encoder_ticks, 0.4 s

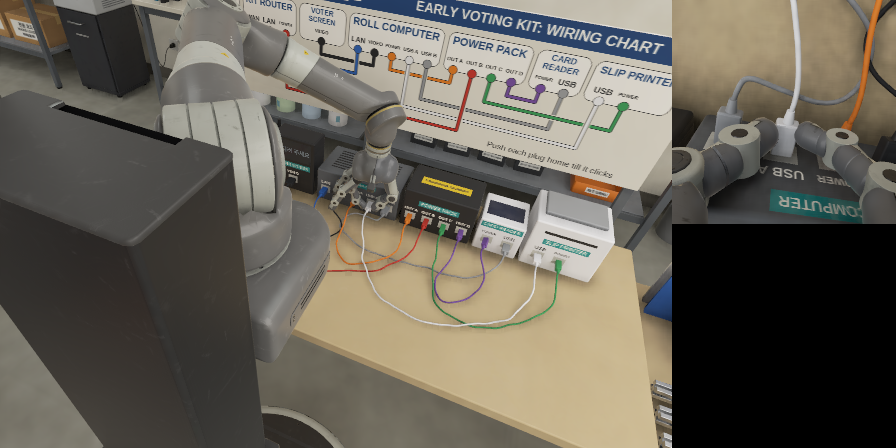R joints -40 86 -60 97 -67 -68 42, 629 -27 55, 9 2 -100, -16 99 1, 11, tips 0 -16 175, 30 95 176, 0 18 177, -30 101 173. Torso joints 929. Base. Camera -259 -245 775, 71 25 -66, 38 -92 6
1591,3021,1363,3148,1287,1272,2521,11,0,-16,175,30,95,176,0,18,177,-30,101,173,929,0,0,2048

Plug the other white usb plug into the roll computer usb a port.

1590,3020,1363,3149,1285,1275,2522,12,0,-18,175,30,95,176,0,20,177,-30,100,173,929,1,0,2048
